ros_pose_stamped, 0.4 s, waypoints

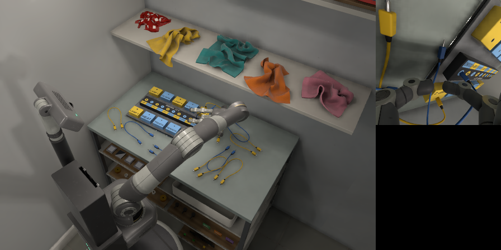R 695 111 52, -2 64 -76, -68 56 48, 13, tips 0 -20 158, 30 124 158, 0 17 160, -30 125 157. Base. Camera -233 -691 1381, 46 48 -74, 73 -69 0
pose: {position: {x: 0.6949, y: 0.1113, z: 0.0520}, orientation: {x: -0.343, y: 0.874, z: 0.322, w: 0.118}}
gripper: {position: 0.0134}
thumb: {thumb_x: 0.0000, thumb_y: -0.0197, thumb_z: 0.1582}
index: {index_x: 0.0303, index_y: 0.1240, index_z: 0.1577}
middle: {middle_x: 0.0000, middle_y: 0.0170, middle_z: 0.1597}
ring: {ring_x: -0.0303, ring_y: 0.1247, ring_z: 0.1568}
base: {forward: 0.0000, left: 0.0000, turn_left: 0.000}

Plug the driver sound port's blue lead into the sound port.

pose: {position: {x: 0.6988, y: 0.1162, z: 0.0493}, orientation: {x: -0.342, y: 0.873, z: 0.324, w: 0.124}}
thumb: {thumb_x: 0.0000, thumb_y: -0.0198, thumb_z: 0.1583}
index: {index_x: 0.0303, index_y: 0.1261, index_z: 0.1562}
middle: {middle_x: 0.0000, middle_y: 0.0173, middle_z: 0.1599}
ring: {ring_x: -0.0303, ring_y: 0.1248, ring_z: 0.1567}
